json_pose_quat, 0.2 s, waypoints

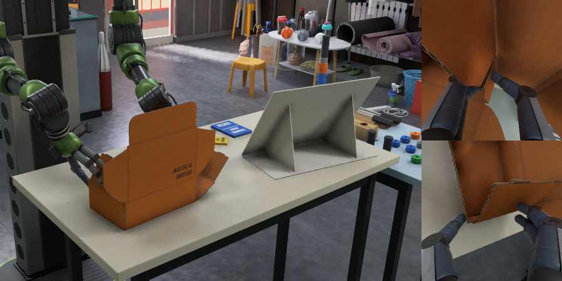R 498 -122 897, 49 40 -78, 86 -4 51, 89, tips 0 -55 146, 12 52 147, -12 49 147. L 554 120 843, 55 -29 -78, 11 96 -27, 0, tips 0 6 144, 12 -7 147, -12 -7 147. Base. Camera 1690 -740 1555, -71 60 -38, 63 77 3
{"right": {"position": [0.498, -0.122, 0.897], "rotation": [0.045, 0.642, 0.691, 0.330], "gripper": 0.089, "thumb": [0.000, -0.055, 0.146], "index": [0.012, 0.052, 0.147], "middle": [-0.012, 0.049, 0.147]}, "left": {"position": [0.554, 0.120, 0.843], "rotation": [0.296, 0.014, 0.944, -0.147], "gripper": 0.000, "thumb": [0.000, 0.006, 0.144], "index": [0.012, -0.007, 0.147], "middle": [-0.012, -0.007, 0.147]}, "base": [0.000, 0.000, 0.000]}

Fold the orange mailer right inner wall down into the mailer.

{"right": {"position": [0.503, -0.115, 0.899], "rotation": [0.062, 0.626, 0.703, 0.331], "gripper": 0.051, "thumb": [0.000, -0.028, 0.145], "index": [0.012, 0.035, 0.147], "middle": [-0.012, 0.035, 0.147]}, "left": {"position": [0.554, 0.120, 0.840], "rotation": [0.292, 0.014, 0.945, -0.147], "thumb": [0.000, -0.006, 0.139], "index": [0.012, 0.020, 0.129], "middle": [-0.012, 0.015, 0.134]}}
